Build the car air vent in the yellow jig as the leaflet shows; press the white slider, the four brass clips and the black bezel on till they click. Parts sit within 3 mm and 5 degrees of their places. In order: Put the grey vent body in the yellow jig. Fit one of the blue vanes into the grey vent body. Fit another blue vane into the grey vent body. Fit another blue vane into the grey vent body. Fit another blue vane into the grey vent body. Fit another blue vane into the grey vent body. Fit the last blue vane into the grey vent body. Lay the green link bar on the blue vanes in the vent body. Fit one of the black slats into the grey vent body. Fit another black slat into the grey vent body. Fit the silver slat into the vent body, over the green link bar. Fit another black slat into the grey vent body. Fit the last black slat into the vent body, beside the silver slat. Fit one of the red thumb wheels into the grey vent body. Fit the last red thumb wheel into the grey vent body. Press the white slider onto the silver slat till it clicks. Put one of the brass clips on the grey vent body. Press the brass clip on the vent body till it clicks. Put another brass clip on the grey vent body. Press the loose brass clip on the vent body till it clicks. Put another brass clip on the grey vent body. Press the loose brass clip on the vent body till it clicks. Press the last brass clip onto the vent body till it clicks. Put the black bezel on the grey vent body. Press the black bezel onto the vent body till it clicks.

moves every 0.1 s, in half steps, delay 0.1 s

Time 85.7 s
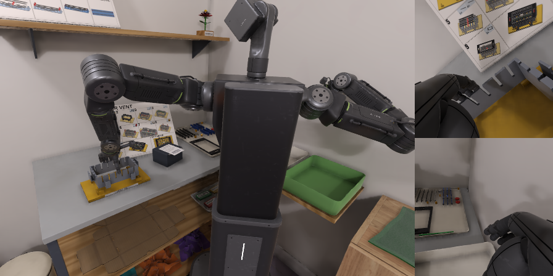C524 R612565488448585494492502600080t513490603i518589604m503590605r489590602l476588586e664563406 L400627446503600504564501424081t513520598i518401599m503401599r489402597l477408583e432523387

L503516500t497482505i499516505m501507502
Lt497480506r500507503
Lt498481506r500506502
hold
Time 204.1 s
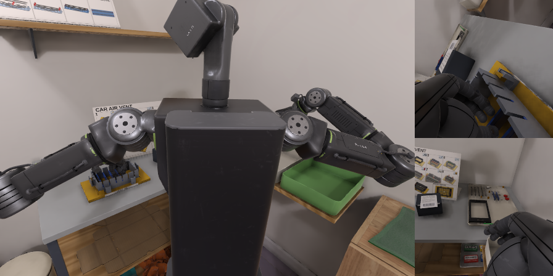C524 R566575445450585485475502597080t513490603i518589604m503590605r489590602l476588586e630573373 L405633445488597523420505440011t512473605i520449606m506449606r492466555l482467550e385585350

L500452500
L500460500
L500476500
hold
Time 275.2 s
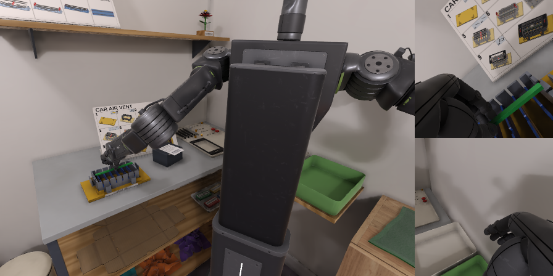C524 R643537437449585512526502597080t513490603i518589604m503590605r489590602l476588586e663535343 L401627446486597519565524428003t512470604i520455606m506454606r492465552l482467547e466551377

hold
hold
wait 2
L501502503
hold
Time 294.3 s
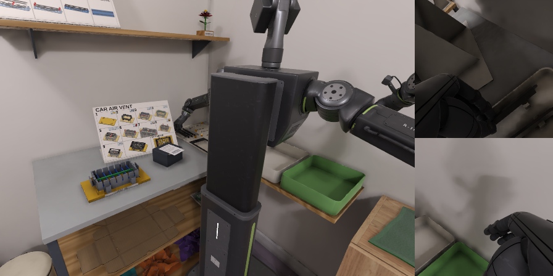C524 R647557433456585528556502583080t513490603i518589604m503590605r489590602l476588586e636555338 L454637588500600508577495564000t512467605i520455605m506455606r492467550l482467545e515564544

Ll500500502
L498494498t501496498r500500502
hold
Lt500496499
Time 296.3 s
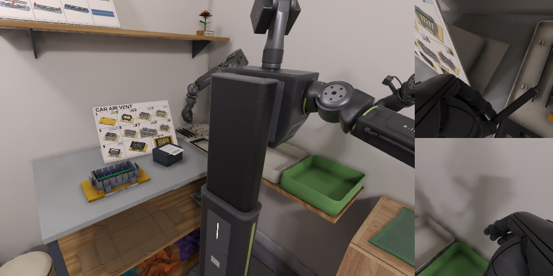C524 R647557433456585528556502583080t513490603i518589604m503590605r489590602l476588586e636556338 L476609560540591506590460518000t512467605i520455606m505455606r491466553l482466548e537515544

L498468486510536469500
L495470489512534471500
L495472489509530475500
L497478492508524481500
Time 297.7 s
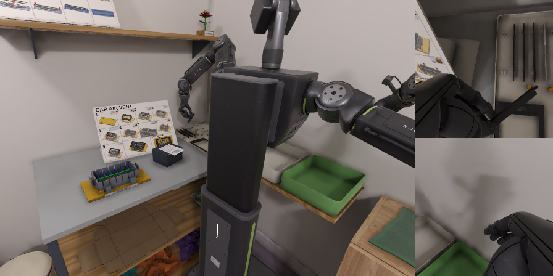C524 R647557434456585528556502583080t513490603i518589604m503590605r489590602l476588586e636556338 L476600556563578498577438486000t512467605i520455606m505455606r491466553l482466548e519502541

L493496491500500498500 B463484550
B458481557
B458481558
B462483552
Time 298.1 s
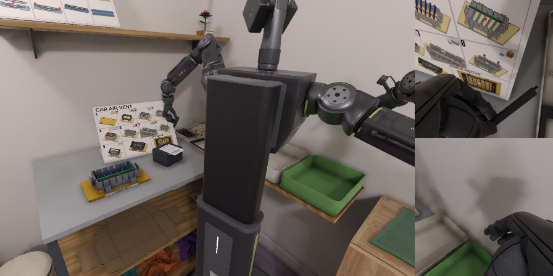C524 R638557433453585522544502590080t513490603i518589604m503590605r489590602l476588586e641556336 L452600530563577507578437497000t512467605i520455606m505455606r491466553l482466548e498502521

B472487539
B485493521
hold
hold
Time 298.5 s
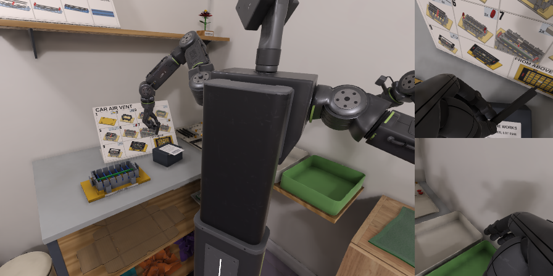C524 R633557430450585516533501594080t513490603i518589604m503590605r489590602l476588586e647556336 L436600505562577514577437506000t512467605i520455606m505455606r491466553l482466548e482502503

hold
hold
hold
hold
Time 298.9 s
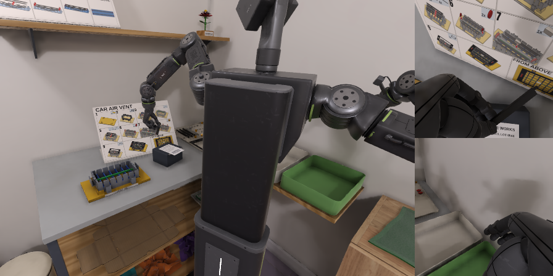C524 R633557432450585516533502594080t513490603i518589604m503590605r489590602l476588586e647556336 L436600507562578514578437507000t512467605i520455606m505455606r491466553l482466548e482502503

hold
hold
hold
hold
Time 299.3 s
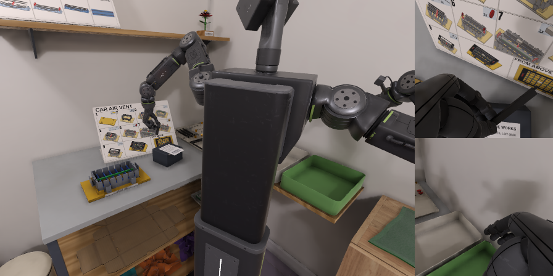C524 R633557431450585516533502594080t513490603i518589604m503590605r489590602l476588586e647556336 L436600507562578514578437507000t512467605i520455606m505455606r491466553l482466548e482502503

hold
L490504477500510500500
L481512458501520503500
L471520434501532503500
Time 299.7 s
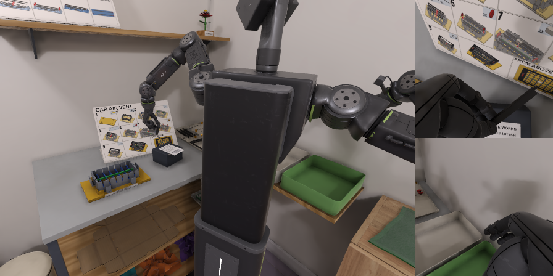C524 R633557431450585516533502594080t513490603i518589604m503590605r489590602l476588586e647556336 L436600506562578513578437506000t512467605i520455606m505455606r491466553l482466548e482502503

L464524418503540503500
L459528410502544505500
L459528405502546505500e423510471
L461528406500546504500e424514469
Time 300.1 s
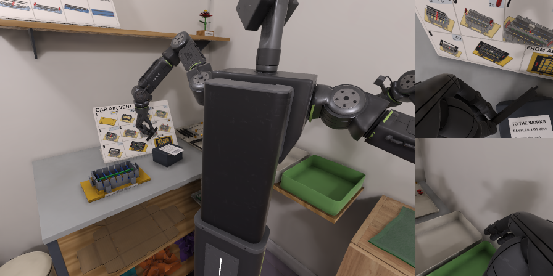C524 R633557431450585516533502594080t513490603i518589604m503590605r489590602l476588586e647556336 L430604493562579501578439488000t512467605i520455606m505455606r491466553l482466548e471503500

L462530407500546504500
L461530406500546504500
L460532404502546505500
L458534401502546505500
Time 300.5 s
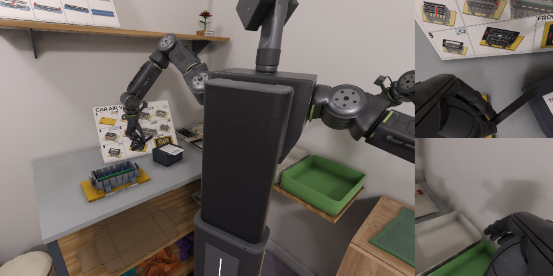C524 R633557431450585516533502594080t513490603i518589604m503590605r489590602l476588586e647556336 L422610475557580484573441465000t512467605i520455606m505455606r491466553l482466548e456507493

L457536398502546505500
L456538396501546507500
L458538396501546507500
L462538402500542504500
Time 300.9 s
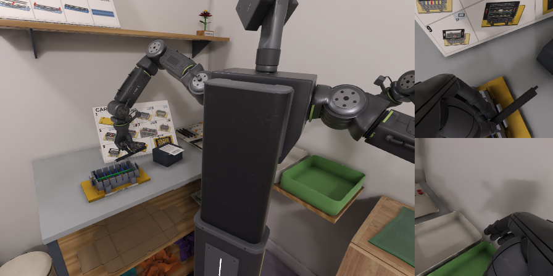C524 R633557431450585516533502594080t513490603i518589604m503590605r489590602l476588586e647556336 L416615460550582472564444448000t512467605i520455606m505455606r491466553l482466548e447513489

L466538413500536504500
L472538430501524503500
L480534449
L488524471
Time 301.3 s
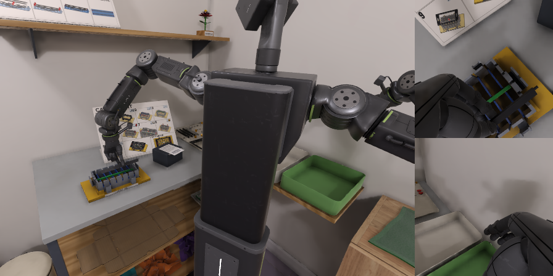C524 R633557431450585516533502594080t513490603i518589604m503590605r489590602l476588586e647556336 L409622445541583463552445435000t512467605i520455606m505455606r491466553l482466548e438523482

hold
L498504495499500502500
L501500498
hold
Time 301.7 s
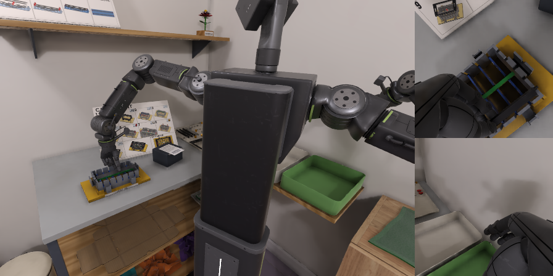C524 R633557431450585516533502594080t513490603i518589604m503590605r489590602l476588586e647556336 L408625441540584462551446434000t512467605i520455606m505455606r491466553l482466548e436526480

hold
L503502499499498502500
L503506499497496501500
L503510499497496501500
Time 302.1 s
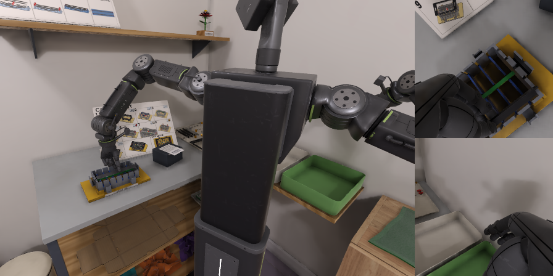C524 R633557431450585516533502594080t513490603i518589604m503590605r489590602l476588586e647556336 L408625441539584462552446434000t512467605i520455606m505455606r491466553l482466548e436526480

L503512499
L501516498
L500518500
L500518500
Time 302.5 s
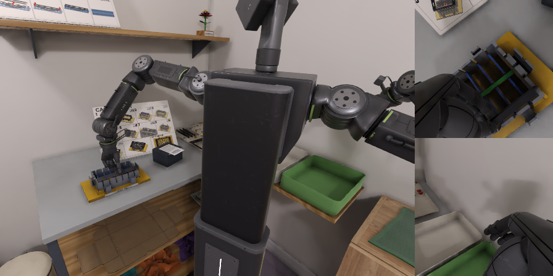C524 R633557431450585516533502594080t513490603i518589604m503590605r489590602l476588586e647556336 L408628441540583462553445436000t512467605i520455606m505455606r491466553l482466548e435527480

L500516500
hold
hold
hold
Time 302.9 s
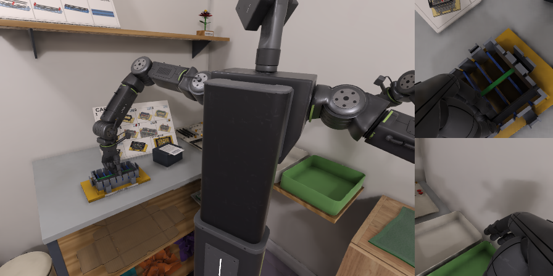C524 R633557431450585516533502594080t513490603i518589604m503590605r489590602l476588586e647556336 L408630441540583462553445435000t512467605i520455606m505455606r491466553l482466548e434528479

hold
L501488498
L501478498
L500472500503498499500
L498474499503496497500
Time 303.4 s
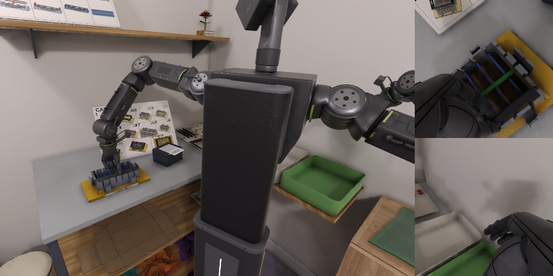C524 R633557431450585516533502594080t513490603i518589604m503590605r489590602l476588586e647556336 L408628441540583462553445435000t512467605i520455606m505455606r491466553l482466548e435527479

L497482501
L497490501501498498500
hold
hold
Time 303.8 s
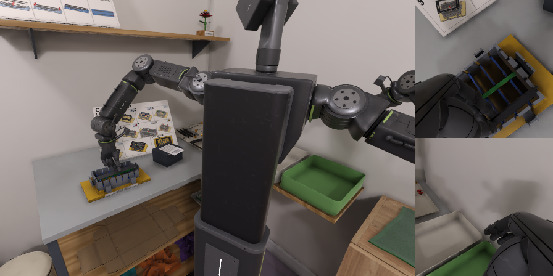C524 R633557431450585516533502594080t513490603i518589604m503590605r489590602l476588586e647556336 L408625441541583464554445436000t512467605i520455606m505455606r491466553l482466548e436526480

hold
L503502497499502502500
L503506497498504504500
L505508498
L503512499
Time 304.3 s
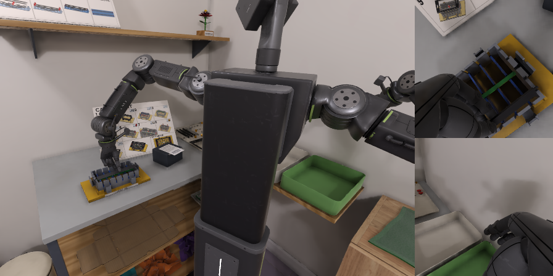C524 R633557431450585516533502594080t513490603i518589604m503590605r489590602l476588586e647556336 L408626441541584463553445436000t512467605i520455606m505455606r491466553l482466548e436526480

L503516499
L500518500
L500518500
L500514500
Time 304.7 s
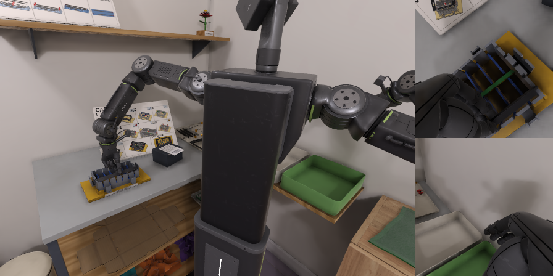C524 R633557431450585516533502594080t513490603i518589604m503590605r489590602l476588586e647556336 L408628441540584462553446435000t512467605i520455606m505455606r491466553l482466548e435527479

L501510498
hold
hold
hold
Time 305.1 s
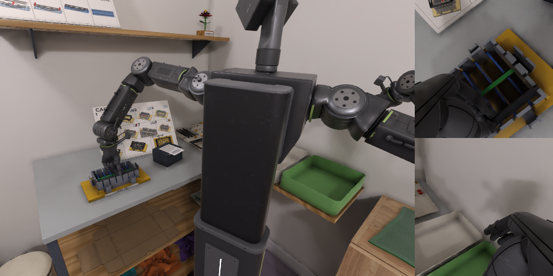C524 R633557431450585516533502594080t513490603i518589604m503590605r489590602l476588586e647556336 L408630441540584462553446435000t512467605i520455606m505455606r491466553l482466548e434528479

L500500500t500498499i500501499m500501499
Lt500501500i500500501m500501500
Li500499500m500499500
Lt500502500i500498500m500498500
Lt500502500i500497500m500497500
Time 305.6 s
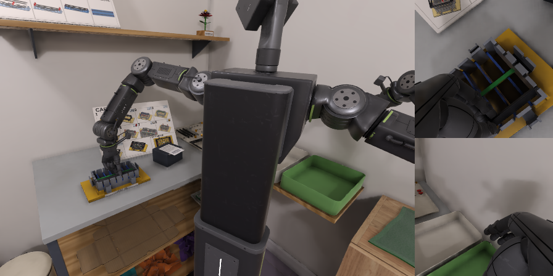C524 R633557431450585516533502594080t513490603i518589604m503590605r489590602l476588586e647556336 L408630441540584462553446435002t512469605i521454606m505454606r491466553l482466548e434528479

Lt500503500i500496500m500497500
Lt500503500i500495500m500495500r500500501l500500501
Li500497499m500497499r500500502
hold
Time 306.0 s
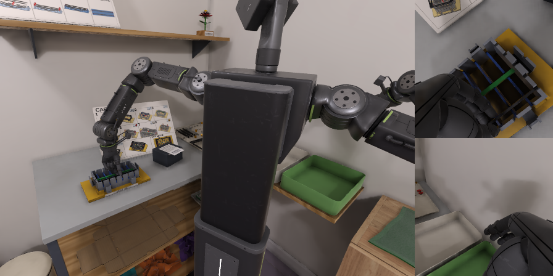C524 R633557431450585516533502594080t513490603i518589604m503590605r489590602l476588586e647556336 L408630441540584462553446435008t512471605i520450606m505451606r491466553l482466548e434528479

hold
Lr500500501l501500501
hold
L500492500
L501480498505500504500l500501501
